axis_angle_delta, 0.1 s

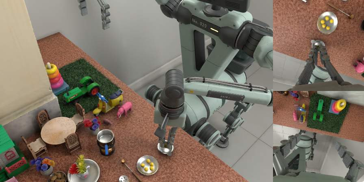R 528 -173 279, 0 0 -100, 0 -100 0, 116. L 566 223 40, 0 0 -100, 60 -80 0, 7. Camera 936 502 691, -48 -54 -69, -75 66 0

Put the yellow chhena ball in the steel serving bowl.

right position: 0.0 0.0 0.0
left position: 0.0 0.0 -0.8; rotation: -0.11 -0.98 0.16 0.1; gripper: 0.8
